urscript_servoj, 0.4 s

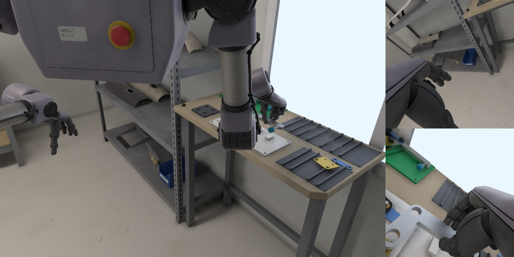R joints 6 6 91 -21 -69 48, 500 -384 86, 2 -2 -100, 72 -70 3, 19, tips 15 30 124, 22 64 125, 5 64 125, -12 43 56, -28 40 51. L joints -59 14 139 -2 -44 16, 180 300 116, 0 0 -100, -100 0 0, 96, tips 15 12 123, 26 -105 124, 5 -106 125, -16 -106 122, -40 -102 103. Torso joints 629. Base. Camera -570 -249 628, 86 14 -49, 16 -99 0
servoj([0.0970, 0.1094, 1.5823, -0.3740, -1.1994, 0.8422]) # right
rq_move(205) # right
set_thumb([0.015, 0.030, 0.124]) # right
set_index([0.022, 0.064, 0.125]) # right
set_middle([0.005, 0.064, 0.125]) # right
set_ring([-0.012, 0.043, 0.056]) # right
set_little([-0.028, 0.040, 0.051]) # right
servoj([-1.0336, 0.2449, 2.4340, -0.0399, -0.7606, 0.2731]) # left
rq_move(0) # left
set_thumb([0.015, 0.012, 0.123]) # left
set_index([0.026, -0.105, 0.124]) # left
set_middle([0.005, -0.106, 0.125]) # left
set_ring([-0.016, -0.106, 0.122]) # left
set_little([-0.040, -0.102, 0.103]) # left
set_torso([0.629])
set_base([0.000, 0.000, 0.0000])

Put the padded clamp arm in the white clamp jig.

servoj([0.0988, 0.1061, 1.5113, -0.3876, -1.1353, 0.8700]) # right
rq_move(244) # right
set_thumb([0.019, 0.063, 0.110]) # right
set_index([0.021, 0.046, 0.119]) # right
set_middle([0.005, 0.048, 0.117]) # right
set_ring([-0.012, 0.042, 0.056]) # right
servoj([-1.0323, 0.2430, 2.4340, -0.0390, -0.7616, 0.2707]) # left
set_base([0.000, 0.000, -0.0001])
